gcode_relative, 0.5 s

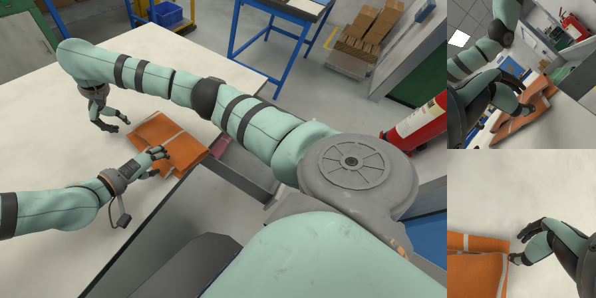R 583 -114 846, -28 -47 -84, 41 73 -55, 34, tips 13 16 104, 18 63 105, 3 63 105. L 402 -137 841, 12 -61 -79, -15 77 -62, 35, tips 13 -15 105, 17 -63 106, 3 -63 106. Base. Head -43 49. Camera 143 -54 1306, 34 -45 -83, -67 -73 13

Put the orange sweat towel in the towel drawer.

T1 G91 G1 X9.1 Y8.9 Z22.7 A5.8 B-3.5 C-7.9 S34.2
T2 G91 G1 X-0.5 Y24.5 Z27.0 A3.1 B0.7 C3.3 S35.3
